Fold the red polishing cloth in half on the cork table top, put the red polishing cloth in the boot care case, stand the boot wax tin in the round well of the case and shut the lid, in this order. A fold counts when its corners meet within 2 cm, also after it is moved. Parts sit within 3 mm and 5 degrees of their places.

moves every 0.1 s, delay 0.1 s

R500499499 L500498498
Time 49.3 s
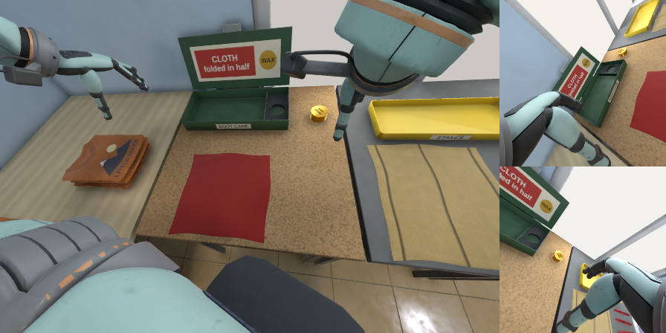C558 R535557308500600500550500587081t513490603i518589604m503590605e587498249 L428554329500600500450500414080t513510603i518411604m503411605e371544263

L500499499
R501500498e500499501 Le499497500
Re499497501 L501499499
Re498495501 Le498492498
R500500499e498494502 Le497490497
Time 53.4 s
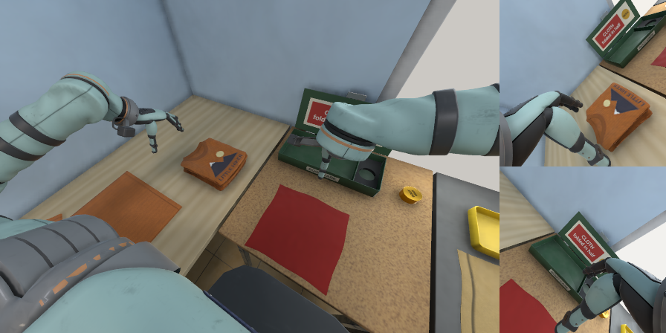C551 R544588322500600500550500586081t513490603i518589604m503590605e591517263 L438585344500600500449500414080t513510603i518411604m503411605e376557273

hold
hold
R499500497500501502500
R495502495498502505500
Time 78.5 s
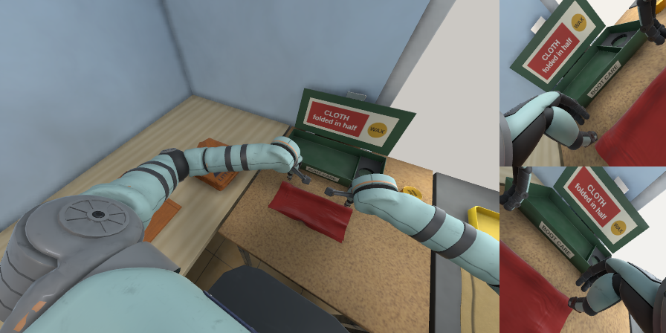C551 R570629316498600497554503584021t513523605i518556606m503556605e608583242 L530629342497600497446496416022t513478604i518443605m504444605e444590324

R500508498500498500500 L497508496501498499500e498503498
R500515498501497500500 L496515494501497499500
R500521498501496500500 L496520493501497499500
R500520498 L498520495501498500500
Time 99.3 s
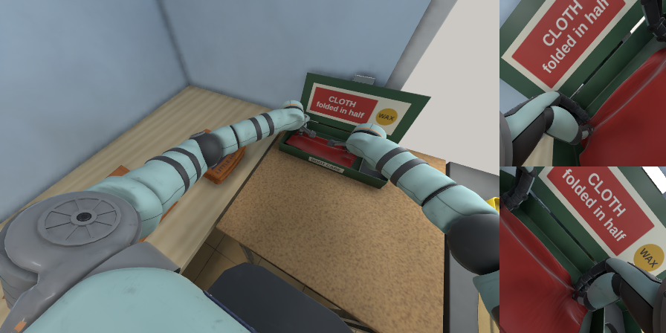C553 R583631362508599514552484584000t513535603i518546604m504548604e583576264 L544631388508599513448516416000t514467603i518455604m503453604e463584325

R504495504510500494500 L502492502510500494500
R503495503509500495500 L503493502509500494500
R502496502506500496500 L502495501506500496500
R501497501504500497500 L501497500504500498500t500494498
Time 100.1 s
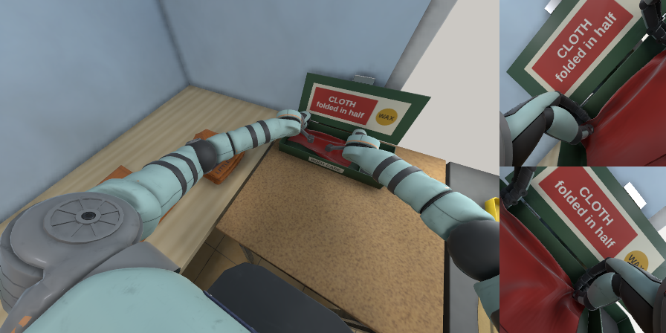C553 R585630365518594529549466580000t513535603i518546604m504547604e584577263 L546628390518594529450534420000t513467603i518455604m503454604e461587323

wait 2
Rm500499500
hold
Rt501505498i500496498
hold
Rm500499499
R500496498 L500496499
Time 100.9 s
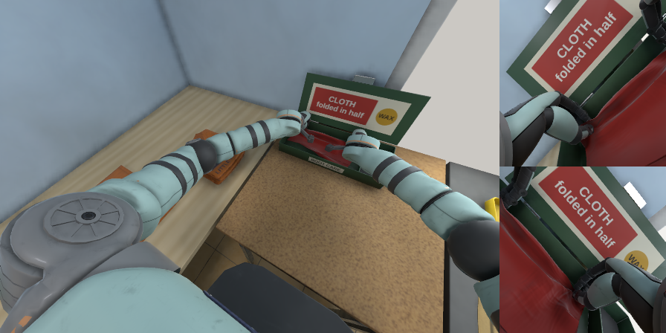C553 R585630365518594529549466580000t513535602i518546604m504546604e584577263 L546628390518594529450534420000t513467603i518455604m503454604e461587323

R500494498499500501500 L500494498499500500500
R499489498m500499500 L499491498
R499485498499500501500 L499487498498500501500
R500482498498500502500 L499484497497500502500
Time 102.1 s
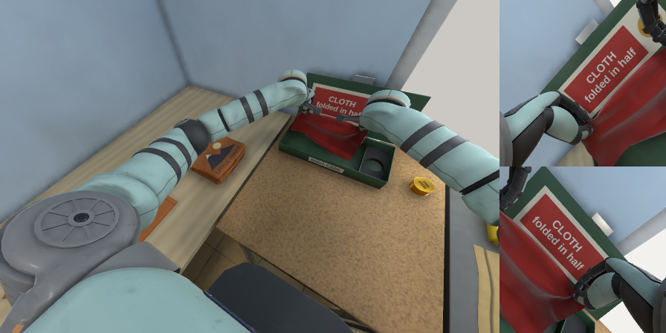C553 R582601360509598516551481584000t513535602i518546604m504546604e592564263 L542601385510598516448519416000t513467603i518455604m503454604e458574330

R493464487495500503500 L493464487495500503500
R492468484496500503500e506484500 L491468484496500503500
R489474481496500502500 L489473481497500503500
R486482475497500501500 L485482476497500502500
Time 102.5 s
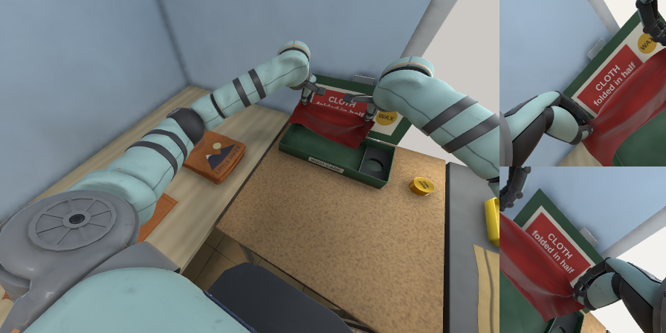C553 R579588354506599510552489585000t513535602i518546604m504546604e596558262 L538588379506599510448512416000t513467603i518455604m503454604e455568332

R482490470 L482490471
R481495468 L481495469
R481497468 L481497468
R482502471500500500500 L483502471500500500500
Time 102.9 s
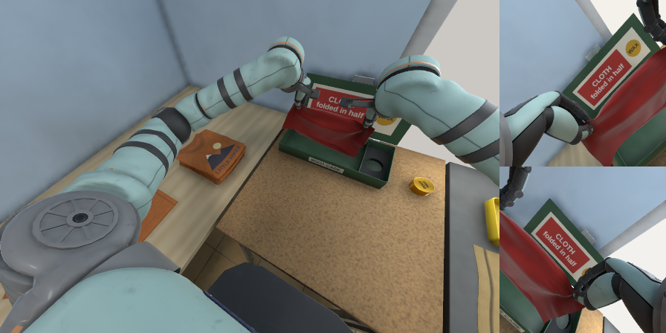C553 R571585341505599509552489585000t513535602i518546604m504546604e601559258 L530585366506599509448510415000t513467603i518455604m503454604e446568332

R485507475501500500500 L485507475501500499500
R488512479501501499500 L488511479501500499500
R490514483502501499500 L490513483502500499500
R493512488 L493511487502500499500
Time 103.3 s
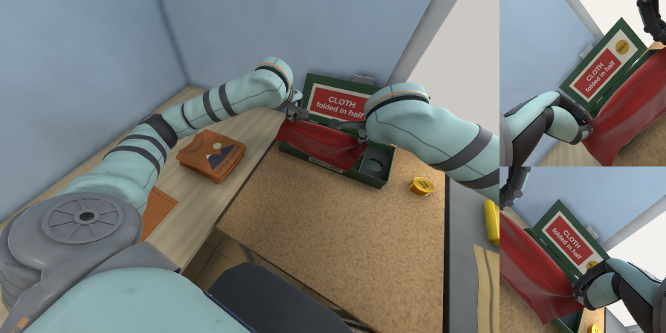C553 R565590332507599512552486584000t513535602i518546604m504546604e603563255 L525590357507599512448514416000t513467603i518455604m503454604e438572330

R495507492501500499500 L496507492
R498503495 L498503496
L499500497500500500500
L500499498
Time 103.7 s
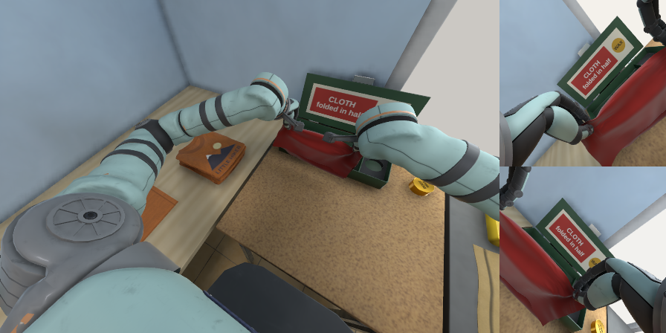C553 R564592330508599513552485584000t513535602i518546604m504546604e603565255 L523592355508599512448515416000t513467603i518455604m503454604e436574329

hold
hold
hold
hold
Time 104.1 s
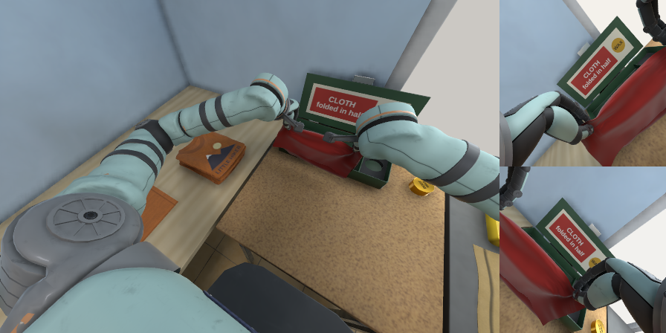C553 R564592330508599513552485584000t513535602i518546604m504546604e603565255 L524592355508599512448515416000t513467603i518455604m503454604e436574329

hold
hold
R500499499
hold
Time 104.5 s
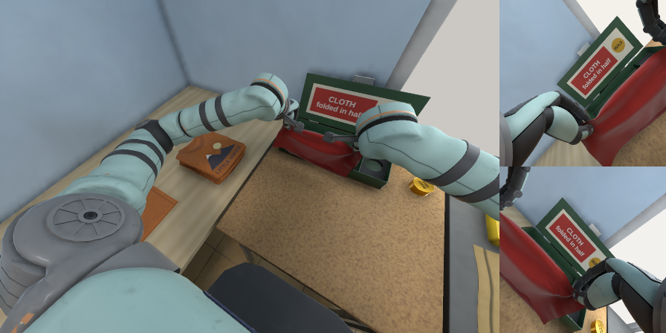C553 R564593330508599513552485584000t513535602i518546604m504546604e603565255 L524592355508599512448515416000t513467603i518455604m503454604e436574329

hold
R500498499
hold
hold
R499501498 L499501498501500499500
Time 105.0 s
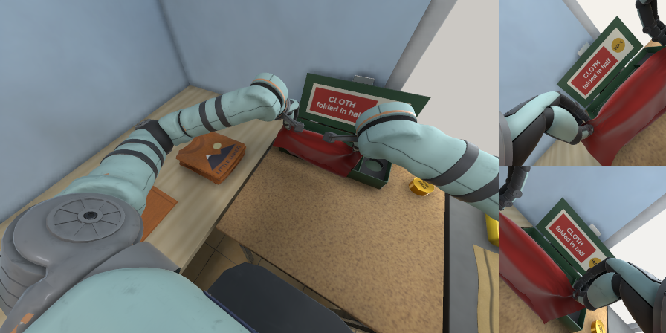C553 R564593330508599513552485584000t513535602i518546604m504546604e603565255 L524592355508599512448515416000t513467603i518455604m503454604e436574329

R498505496501500499500 L499505497
R497511494502500499500 L498511494502500499500
R495517491503500498500e501510495 L496517491503499498500
R493521487503500498500e501513494 L493521488504499498500
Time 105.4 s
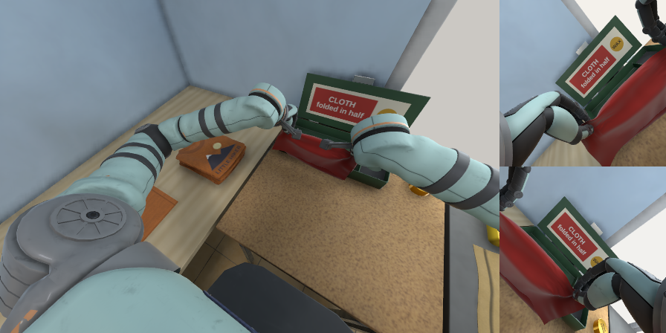C553 R563598328510598516552482584000t513535602i518546604m504546604e603568253 L522598353510598515449518416000t513467603i518455604m503454604e433578327

R491523484502500499500e500516494 L491523484503500499500
R489524481502500499500 L489524481e487512490
R488524479 L488524480501500499500e486511489
R487524477 L487524478
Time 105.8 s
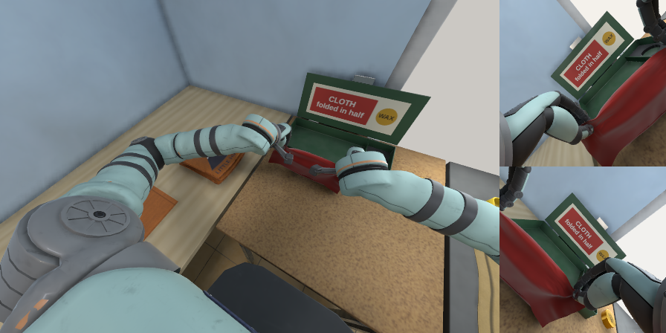C553 R558609321511598519551478583000t513535602i518546604m504546604e603576250 L518609345512598519449522417000t513467603i518455604m503454604e427584322

R485524476 L487525476
R485523477 L487523476
R487522477 L487521477
R487519477499500500500 L487519478499500501500
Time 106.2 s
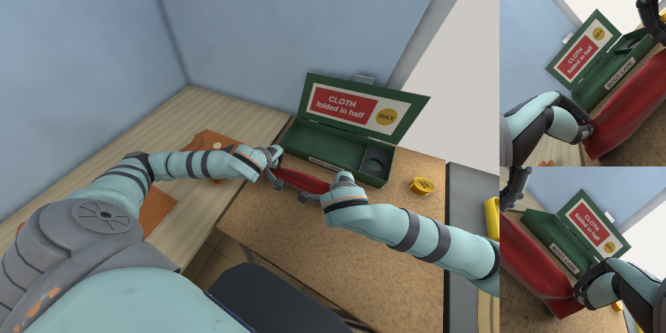C553 R552620311511598519551478583000t513535602i518546604m504546604e600585246 L512620335512597519449522417000t513467603i518455604m503454604e421590315

R487517478e494513494 L487517478
R488515480499500501500 L488515479499500501500
R489512481 L489513481
R490510483 L490510483e492503493
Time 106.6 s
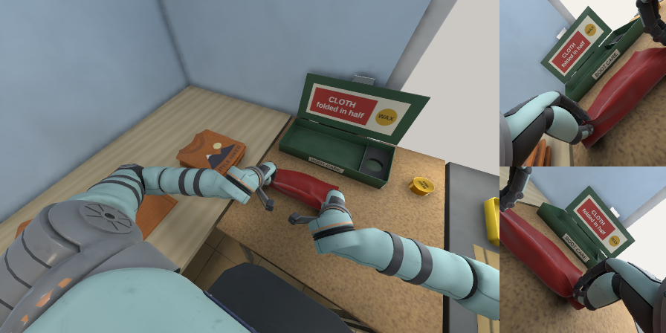C553 R547627302510598518551480583000t513535602i518546604m504546604e598592243 L507628327511598517449521417000t513467603i518455604m503454604e416594309

R492508486 L492507486
R494505490 L494505490
R496502493499500500500 L497503494
R498500496 L498501496
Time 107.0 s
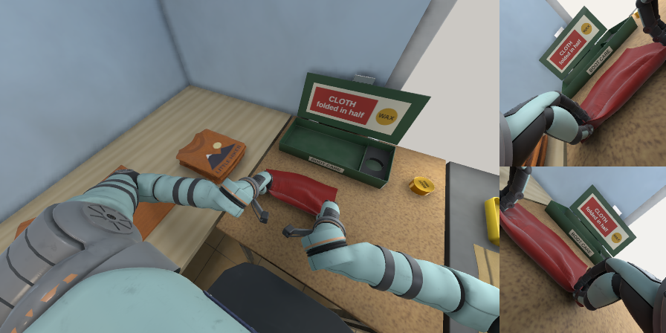C553 R544630298510598517551480584000t513535602i518546604m504546604e596596241 L504630322511598517449521417000t513467603i518455604m503454604e413594307

hold
L500498499
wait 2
R500499498t500502499i499498499m500501500 Lt500497499i499503499m500499500
R500499497t500494501i500504501m500506501 L500498498t500504500i500496500m500495500
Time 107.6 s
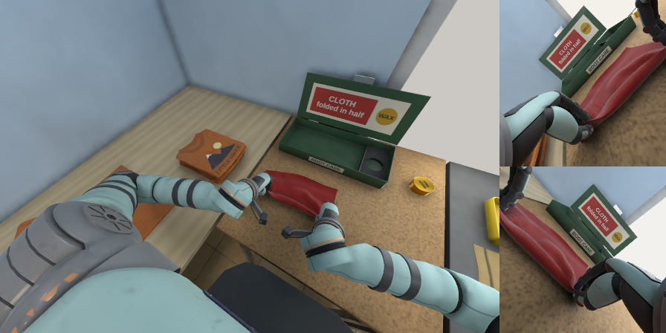C553 R543630297510598517551480584000t513535602i518546604m504546604e595596241 L504630322511598517449520416001t513467603i518455605m503453604e413594306

R499498496t500488502i500509501m500510501 L499498496t499510501i500490501m500491501
R498498495t500487502i500510501m500510501e500499500 L498498495500500501500t499511501i500489501m500491501
R497498494 L497497494
R497497494 L497497494499500500500t500504501
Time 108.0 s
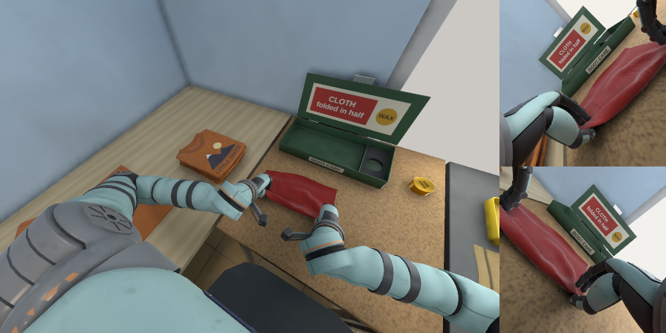C553 R543630296510598517551480584020t513523604i518555605m504556605e595597240 L503630320510598517449520416020t512477604i518444605m503444605e412595306

R498494495498500502500 L497494495497500501500
R499490496496500503500 L499490497496500503500
R502487501495500503500 L502486502495500504500
R505483507494500503500 L505483507494500504500
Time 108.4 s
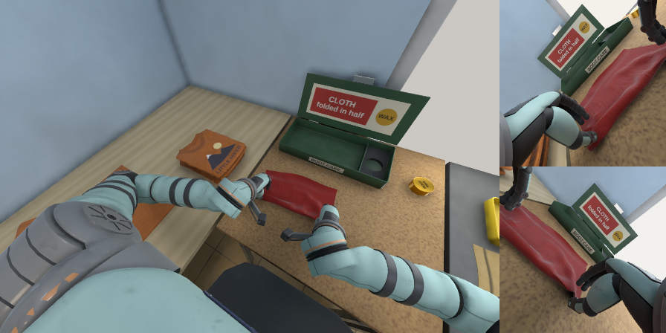C553 R542627295507599511552487584023t513522604i517557605m504557605e595598240 L502627320507599511448513415022t512478605i517443605m503443605e414594308

R508481512495500503500e506487510 L508482512495500504500
R510481514496500503500 L510481514496500503500
R509485512497500502500 L509484511497500502500
R505490507498500501500 L506489507498500501500
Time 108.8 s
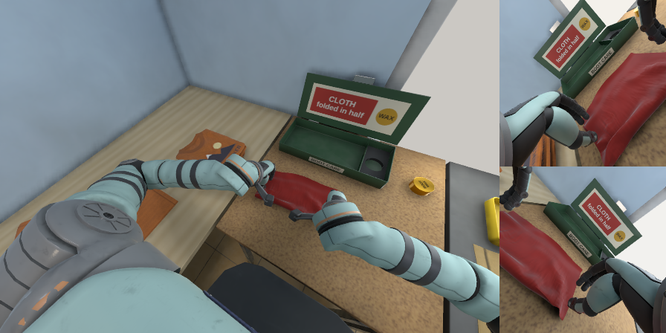C553 R546620300503600504552495585023t513522604i517557605m504557605e597593243 L506620325502600504448505415022t512478605i517443605m503443605e420590314

R502494503 L503494503
hold
R500498499 L500498499500500500500
hold
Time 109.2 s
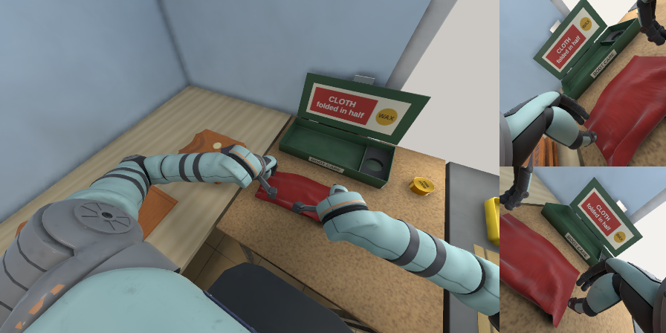C553 R546619301502600504552496585023t513522604i517557605m504557605e597592244 L506618326502600503448504415022t512478605i517443605m503443605e421590315

hold
R502504504500500501500 L501504501
R504509510499500501500 L502510504499500501500
R506515515498500501500 L504516508498500501500e502501500
R507520518498500502500 L505520510498500501500
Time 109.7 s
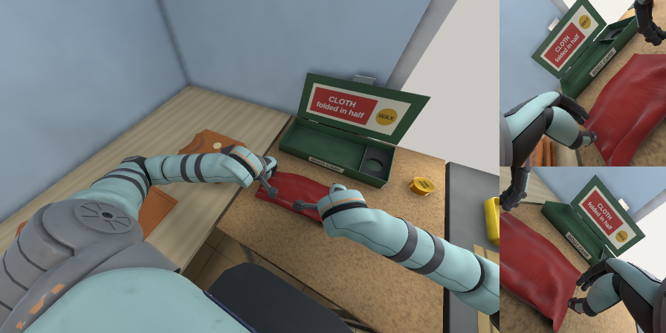C553 R547622305501600502552497585023t513522604i517557605m504557605e597591245 L507622328501600502448502415022t512478605i517443605m503443605e421590315

R505521514 L503522507
R502520507500500501500 L502520503
R501514502 L501514500500500500500
R500508499 L500508499
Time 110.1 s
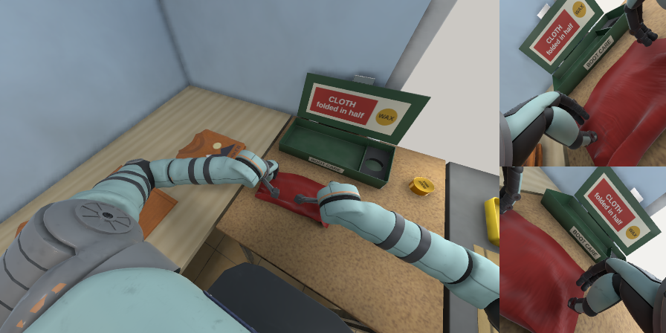C553 R549632310500600500553500585023t513522604i517557605m504557605e596592244 L508632331500600500448500415022t512478605i517443605m503443605e421593313

R499504497 L499503498
R498501496 L499500497
R497501493 L499500496
R495501491m499499500 L498500495
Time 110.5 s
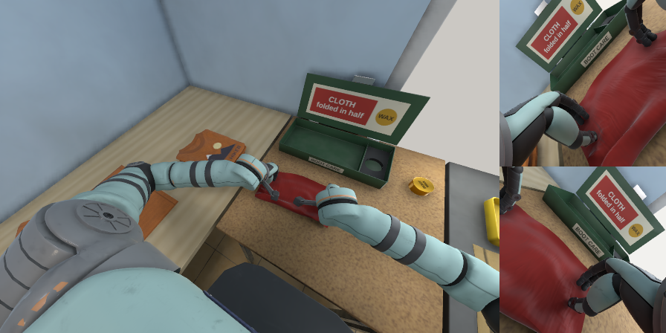C553 R549633310500600501553499585023t513522604i517557605m504558605e596593243 L508633331500600500448500415022t513478605i517442606m503443605e421594312

R494501490m499498500e500501499 L497500495i500502499
R494500489i501499500 L497500495
R495500489 L497500494
R494500489i500499500 L497500494t500502500i501502500
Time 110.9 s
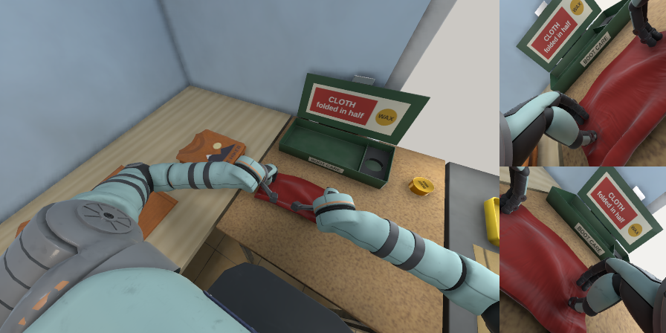C553 R547633306500600501553499585022t513523604i518557605m503557605e596594243 L507633329500600501448500415021t513476604i517443605m503443605e420594312

R494500489i500499500m500498500 L497500494i501501500
R495500490t499499501 L497500494t500503500i500500501m501501500
R495501492i500499500 L498500495t500503500
R496500493m501498501 L498499496t500503500
